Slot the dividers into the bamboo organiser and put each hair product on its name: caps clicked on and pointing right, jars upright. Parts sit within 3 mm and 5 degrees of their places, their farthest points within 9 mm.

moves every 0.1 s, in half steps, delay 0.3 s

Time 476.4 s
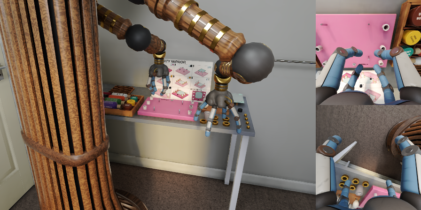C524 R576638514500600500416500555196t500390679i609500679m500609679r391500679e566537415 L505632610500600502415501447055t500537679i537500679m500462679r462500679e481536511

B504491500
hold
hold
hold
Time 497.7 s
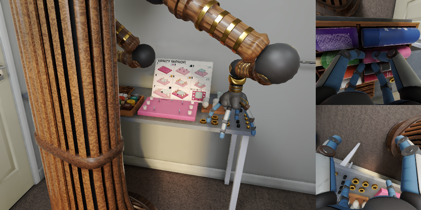C524 R589637511500600500416500555196t500390679i609500679m500609679r391500679e580537412 L411643617477597505417483446037t500528679i528500679m500471679r473500679e484559529

hold
hold
Lm499502499
hold
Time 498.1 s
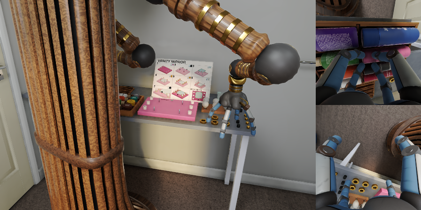C524 R589637511500600500416500555196t500390679i609500679m500609679r391500679e580537412 L411643617476597505417483446037t500528679i528500679m501471679r473500679e484559528

hold
Lm498502500
L496502501
hold
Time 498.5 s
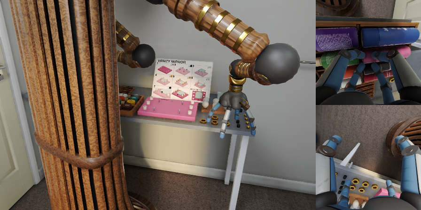C524 R589637511500600500416500555196t500390679i609500679m500609679r391500679e580537412 L411643617476597505417483446036t500528679i528500679m501472679r473500679e484559528

hold
L494502501m499503499
L492502499
L492502499
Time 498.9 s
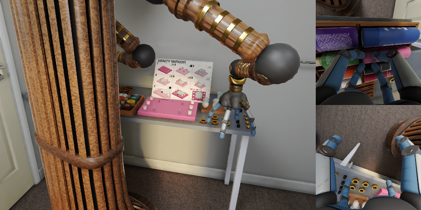C524 R589637511500600500416500555196t500390679i609500679m500609679r391500679e580537412 L411644617477597505417483446036t500528679i528500679m500472679r473500679e484559528

hold
hold
hold
hold
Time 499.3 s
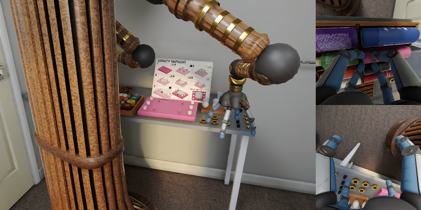C524 R589637511500600500416500555196t500390679i609500679m500609679r391500679e580537412 L410644617477597505417483446036t500528679i528500679m500472679r473500679e483559529

hold
Lm498504499
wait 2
L494500499m498504498
L496498499
hold
L498494500
L496484501
L494476499500500498500m500501500
L496480490499500492500m501498501
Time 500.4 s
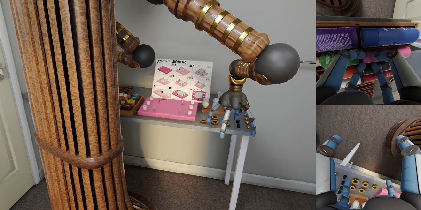C524 R589637511500600500416500555196t500390679i609500679m500609679r391500679e580537412 L410643617477597505417483446035t500528679i528500679m499473679r473500679e483559529

L501488480498500486500m501497501
L503494469495500479500
L504498463493500471500
L506498459493500467500m501499500
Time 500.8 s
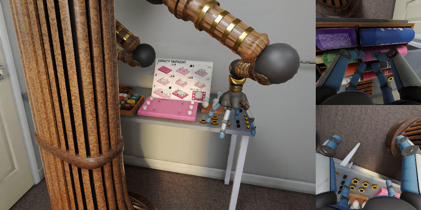C524 R589637511500600500416500555196t500390679i609500679m500609679r391500679e580537412 L410639616479598505417485446033t500528679i528500679m499475678r473500679e484558529

L507498456490500465500e501502542
L505498457491500467500e499504545
L506498461493500471500
L503498471494500477500
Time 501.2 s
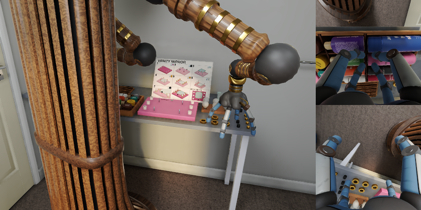C524 R589637511500600500416500555196t500390679i609500679m500609679r391500679e580537412 L413639609498600501415499447036t500528679i528500679m500472679r473500679e485558534

L501502480495500483500
L500510490
L499516496
L498518498
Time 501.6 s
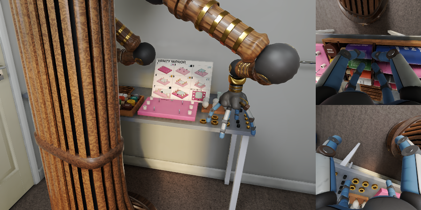C524 R589637511500600500416500555196t500390679i609500679m500609679r391500679e580537412 L415638600519598496417514447036t500528679i528500679m500472679r473500679e484559541

L496518499
L498512500
L500504500
hold
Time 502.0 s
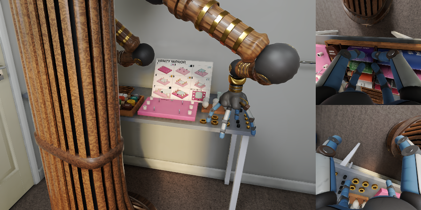C524 R589637511500600500416500555196t500390679i609500679m500609679r391500679e580537412 L416641599523597495417517446036t500528679i528500679m500472679r473500679e483560543

L500500498
L502500498
L502500498
hold
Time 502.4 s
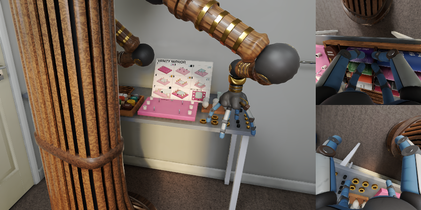C524 R589637511500600500416500555196t500390679i609500679m500609679r391500679e580537412 L416643599523597495417517446036t500528679i528500679m500472679r473500679e482561542

hold
hold
hold
hold
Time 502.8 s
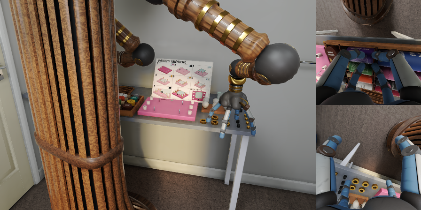C524 R589637511500600500416500555196t500390679i609500679m500609679r391500679e580537412 L416643599523597495417517446036t500528679i528500679m500472679r472500679e483560542

Lr500500499
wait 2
L498478500
L501458506498500502500t500503500i503500500m500497500r497500501
L507446531494500511500t500509500i509500500m500491500r491500501
L516440560489502518500t500514500i514500500m500486500r486500500
L523442579489502520500t500516500i517500500m500483500r483500500e521470543
